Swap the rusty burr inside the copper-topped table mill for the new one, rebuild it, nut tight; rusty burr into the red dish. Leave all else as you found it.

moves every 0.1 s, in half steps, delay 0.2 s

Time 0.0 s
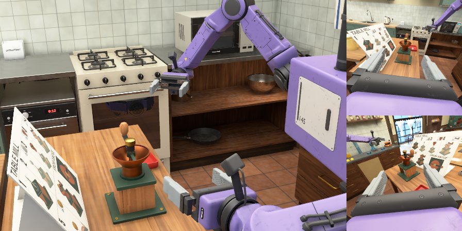C521 R491602567470507405405498530094e553535588 L504594410455507589589511544094e609568369

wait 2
L494496501500498502500
L486490498500494504500
L475482497499488508500
L463476494497480512500
L453468492498474514500
L444464487496468517500
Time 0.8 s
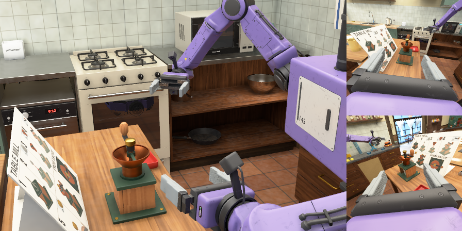C521 R491602567470507405405498530094e553535588 L502593410452506588588513547094e609568369

L437458481494464519500
L431454476491458521500
L428452469488454520500
L425452463484448518500e497486504
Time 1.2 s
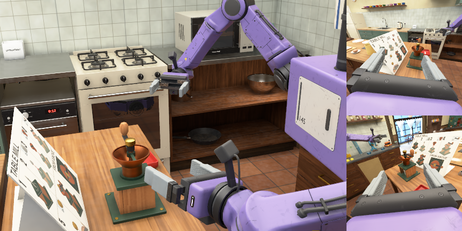C521 R491602567470507405405498530094e553535588 L493587408439503579577522559094e609567369

L428454452482444516500e499482506
L433458446477442513500
L442462437473440507500
L453468427466438500500
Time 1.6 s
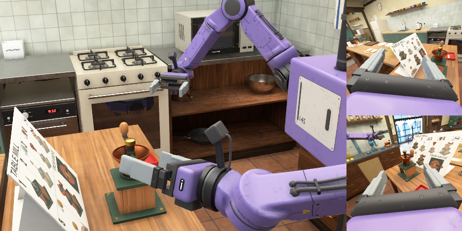C521 R491602567470507405405498530094e553535588 L481579403419500559556535576094e608565370

L465472416461436495500
L483478407458436489500e508492501
L500484403455440481500e512498499
L518492401454444471500e514500498
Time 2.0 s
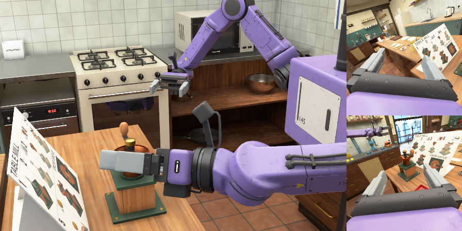C521 R491602567470507405405498530094e553535588 L472574392404506528527550582094e608563371

L536500403453452461500e516504496
L552508411456458453500e516506496
L567514421459466447500e516506496
L577522434463476442500e516506496
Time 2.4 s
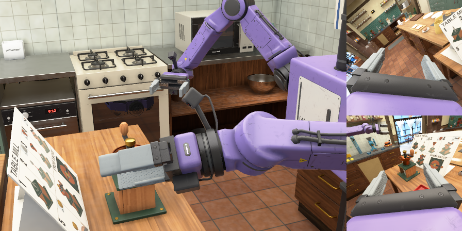C521 R491602567470507405405498530094e553535588 L473572376402521493510568572094e610562370

L582530448466486436500e514508496
L584538462470496433500e510506497
L583544472474504433500e506508497
L578548480478512436500e504506498
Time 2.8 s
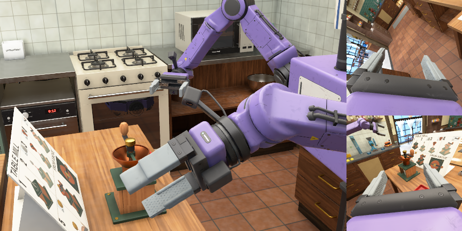C521 R491602567470507405405498530094e553535588 L485575364416545471522579558094e613564369

L571550487483516440500e500506498
L564548492485520443500e498506498
L556546495488522449500e496506499
L548542498490522455500e496506499
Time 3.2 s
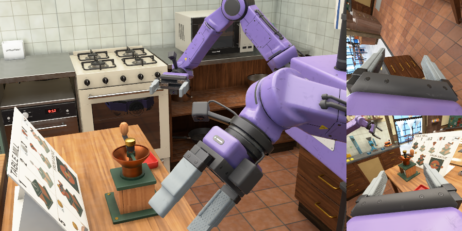C521 R491602567470507405405498530094e553535588 L498582360435568466552573545094e614566369

L542534499491520463500e494506499
L534528500494516468500e498502500
L526520499497512476500e496502500
L518514500498508482500
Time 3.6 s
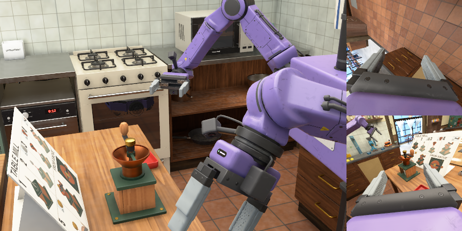C521 R491602567470507405405498530094e553535588 L507590359452582468576557531094e614567368

L510508501499506490500
hold
hold
hold
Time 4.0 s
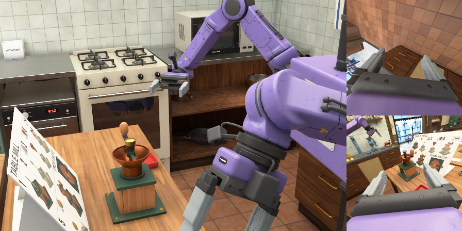C521 R491602567470507405405498530094e553535588 L510592359458585470582550527094e614567369

hold
B500500496
B500500490
B500500481
L500500502 B500500472
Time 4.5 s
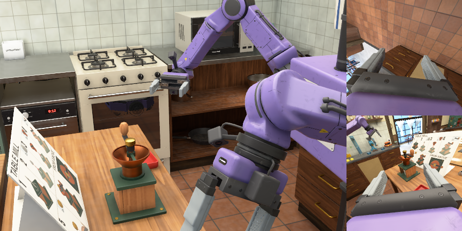C521 R491602567470507405405498530094e554535589 L509592359458586470583550526094e613567369

R500500504 L499500504 B500500464
B500500457
R502500504 B500500451
B500500444
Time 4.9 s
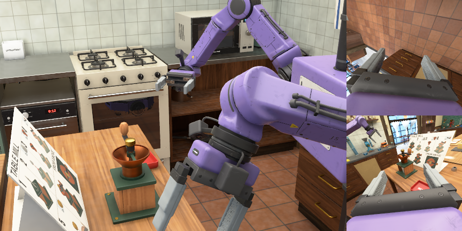C521 R496602577463507407407498537094e560535594 L499592369456586473584550520094e603567370

B500500438
L498498502 B500500432
B500500428
B500500424
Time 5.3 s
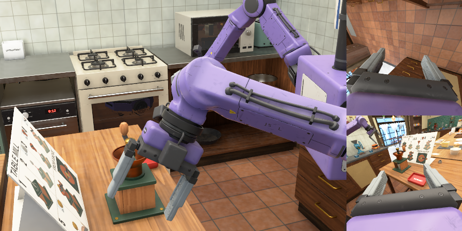C521 R510602597448507415414498552094e576535603 L479592391452586481587550506094e582567375

R502500502 B500500421
B500500418
B500500416
B500500415
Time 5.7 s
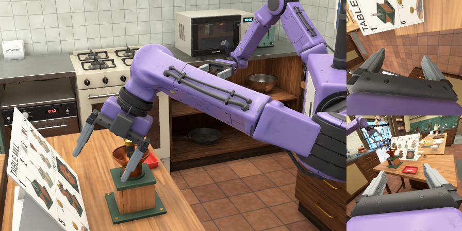C521 R534602620431507428428498569094e600535611 L457592426449586492586550486094e554567388

B500500415
B500500416
L502500500 B500500418
B500500421
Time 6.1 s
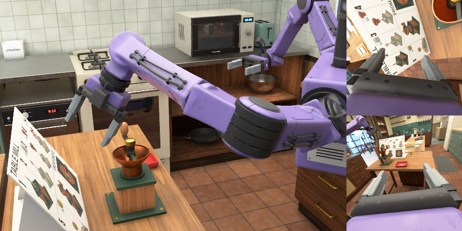C521 R567602639415507448448498585094e628535614 L444592470449586505580550465094e528567409

B500500424
B500500427
B500500432
B500500438
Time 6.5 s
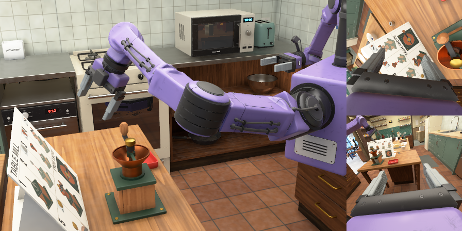C521 R600602649405507469469498595094e654535610 L442592514451586517569550448094e509567434

L500500498 B500500444
R498498498 B500500450
B500500457
L498500498 B500500465
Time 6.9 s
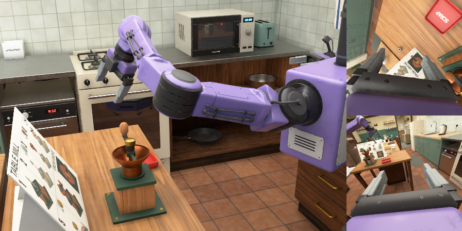C521 R629602650401507488488498599094e674535602 L447592548455586525558550435094e498567457

R498500500 B500500473
R496500500 L498500496 B500500481
B500500489
L500500496 B501500496
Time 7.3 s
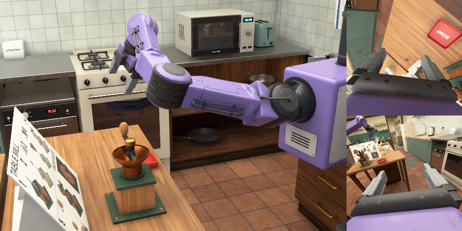C521 R646602649400507499499498600094e686535595 L453592568458586531550550429094e493567473

B504500500
R498500500 B510500501
B516500500
B522500500
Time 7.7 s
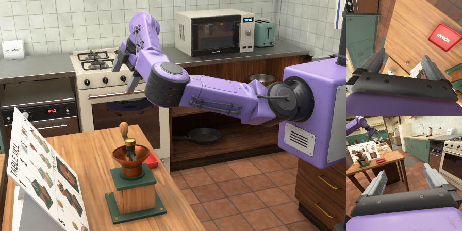C521 R647602649400507501501498600094e686535595 L454592570459586531549550429094e493567474

B528500500
B533500500
B538500500
B544500500
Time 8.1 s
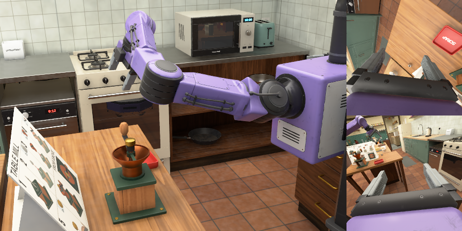C521 R643602657400507501501498600094e682535603 L450592578459586531549550429094e489567482

B549500500
B553500500
B557500500
B561500500
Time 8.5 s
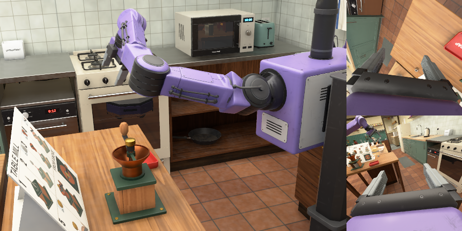C521 R634602673400507501501498600094e673535619 L441592594459586531549550429094e480567498

L498500500 B564500499
B567500499
B570500499
B572500500
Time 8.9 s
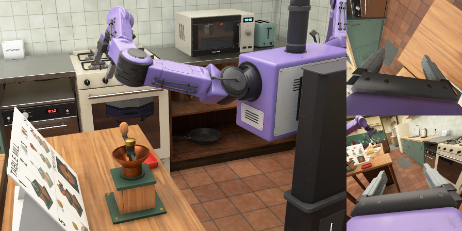C521 R622602696400507501501498600094e661535642 L429592617459586531549550429094e468567520

B574500500
B575500500
B575500499
B575500499
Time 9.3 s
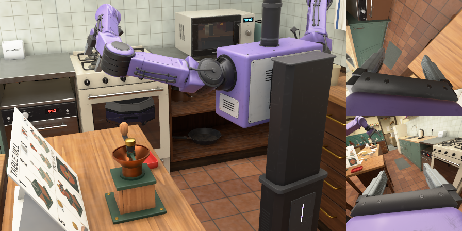C521 R608602723400507501501498600094e647535669 L414592644459586531549550428094e453567548

B575500500
B574500500
B572500500
B571500499
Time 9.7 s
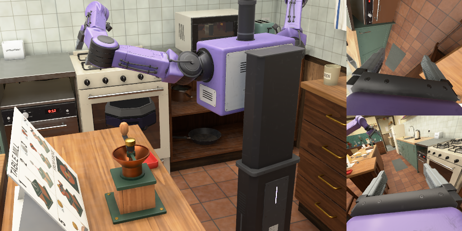C521 R593602751400507501501498600094e632535697 L399592673459586531549550428094e438567576

B569500499
B566500499
B562500500
B559500500
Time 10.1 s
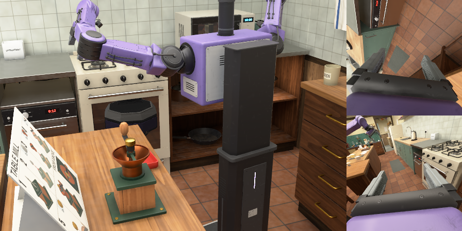C521 R578602778400507501501498600094e617535724 L385592700459586531549550428094e424567603

B556500500
B551500500
B546500500
B541500500
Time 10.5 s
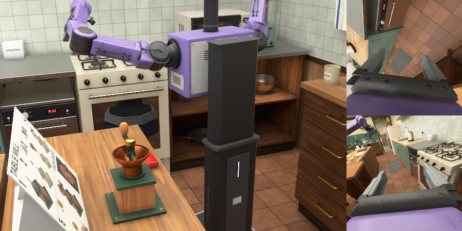C521 R566602801400507501501498600094e605535747 L373592723459586531549550428094e412567626

B536500500
B531500500
B526500499
B520500499
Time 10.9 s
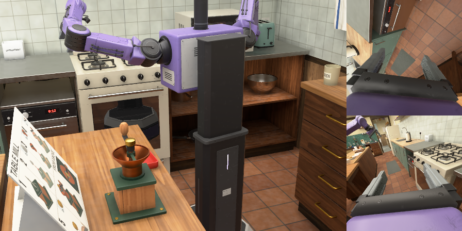C521 R558602817400507501501499600094e597535763 L365592739459586531549550428094e403567642

B513500500
B507500500
B502500502
B500500506
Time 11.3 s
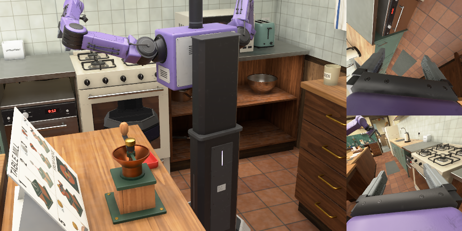C521 R554602825400507501501499600094e593535771 L360593748459586531549549428094e399567651

B500500512
B500500519
B500500526
L498502498 B500500532
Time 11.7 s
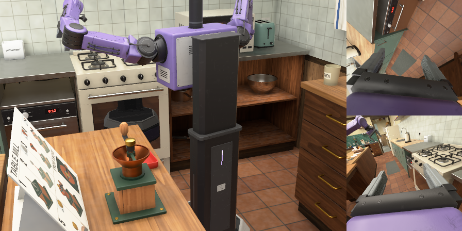C521 R552602825400507500500498600094e591535772 L360592744458586531550550429094e399567649

R498498498 L500500496 B500500538
B500500544
B500500550
L500500498 B500500556
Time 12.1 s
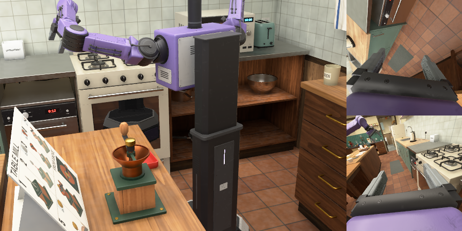C521 R538602827401507491491498600094e582535777 L354592729456586527556550434094e403567637

R498500500 B500500561
R498500498 L500500496 B500500565
B500500569
B500500573
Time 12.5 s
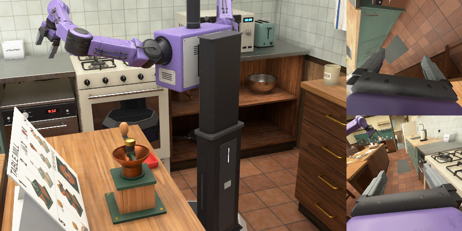C521 R514602826404507475475498597094e566535784 L348592699452586519566550444094e411567616

B500500576
L500500498500498500500 B500500579
B500500582
B500500584
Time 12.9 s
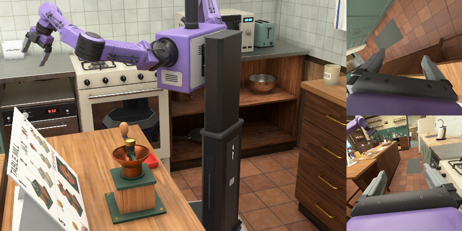C521 R482602819411507455455498589094e542535789 L348592660449586509577550459094e427568592

B500500586
B500500587
B500500587
B500500586
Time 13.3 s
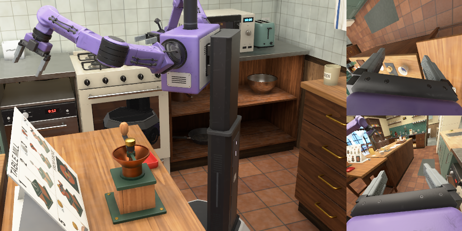C521 R449602803425507434434498575094e514535789 L358592615449586496584550480094e452567570

B500500586
B500500585
B500500583
B500500580
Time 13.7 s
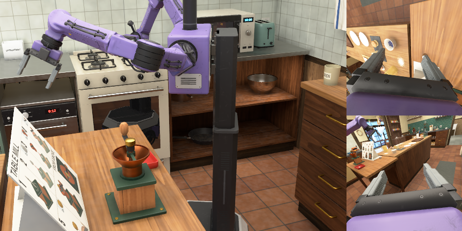C521 R420602778444507417417498556094e487535782 L380592574451586483587550502094e482567553

B500500578
B500500575
B500500571
B500500566
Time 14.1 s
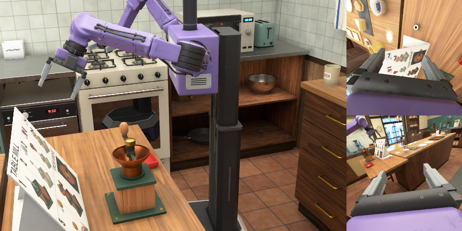C521 R399602749466507406406498534094e463535768 L409592541457586472584550523094e513568546

L500498502 B500500562
B500500557
L498498502 B500500552
B500500546
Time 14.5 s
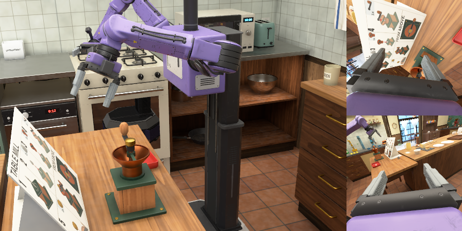C521 R388602722485507401401498515094e447535753 L439592519463586463577550539094e540568545

R500500502 B500500540
L498500502 B500501533
B500501527
L498500502 B500501521
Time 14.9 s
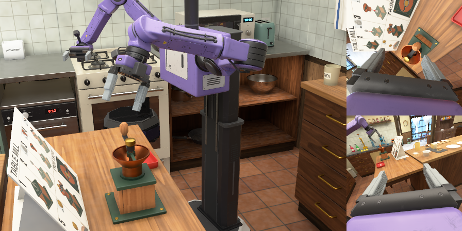C521 R383602701499507400400498501094e437535741 L463592508469586459571550550094e559567548

R500500504 L498500500500502500500 B500501515
L496500500 B500501508
hold
hold
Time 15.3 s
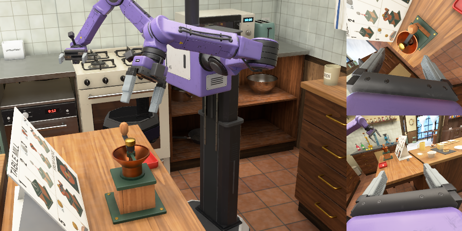C521 R382602691506507400400498494094e433535734 L474592504472586457568550554094e568567550

hold
hold
L502500500
hold
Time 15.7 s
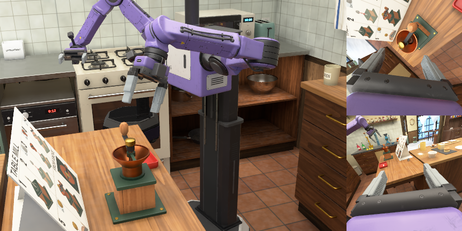C521 R382602691506507400400498494094e433535734 L474592504472586457568550554094e568567550

hold
L493510493507510493460 B500500500
L488520483512520484460
L485528476517528478460
L485530474521530475478
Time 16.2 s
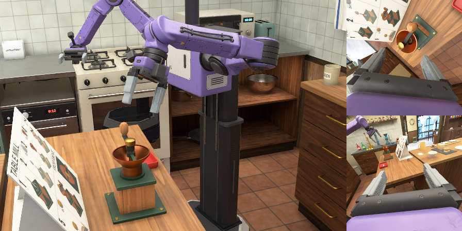C521 R382602691506507400400498494094e433535734 L474593504472587459570547553076e567567550

L485530474521532475500
L485530474521532477500
L487530475521532477500
L487528473521532477500
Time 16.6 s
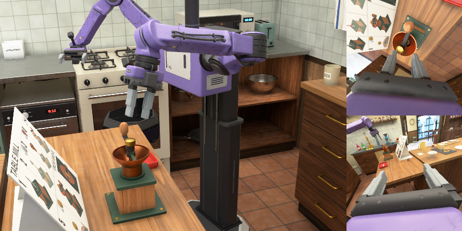C521 R382602691506507400400498494094e433535734 L471598499479594474584531544039e558562550

L487530473521532477500
L487530473519532477500
L487536475517530478500
L487542479516526480500
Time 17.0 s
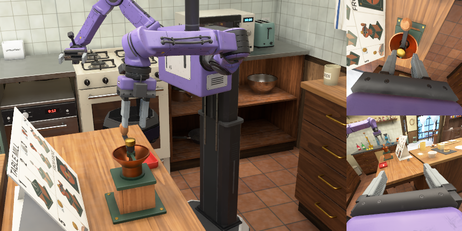C521 R382602691506507400400498494094e433535734 L469603495489599489594514531039e544560550

L490546485512520486500
L495544491507512491500
L500532496
L502516498
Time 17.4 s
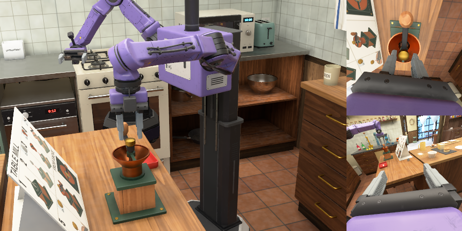C521 R382602691506507400400498494094e433535734 L467610492499600499598501518039e527563552

hold
hold
hold
L500500500500500500461
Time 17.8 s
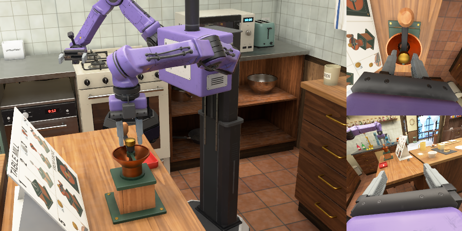C521 R382602691506507400400498494094e433535734 L467613491500600500599500516039e525565552

L500500500
hold
hold
L500500500500492500500
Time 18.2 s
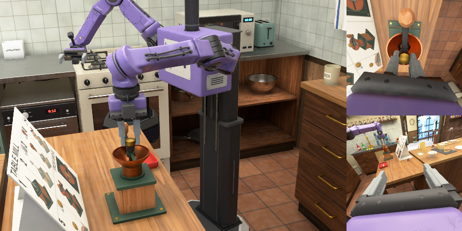C521 R382602691506507400400498494094e433535734 L467613491500600500599500516028e525565552

L500500500500454500500
L500500500500408500500
L500500500500374500500
L500500500500360500500
L500500500500356500500
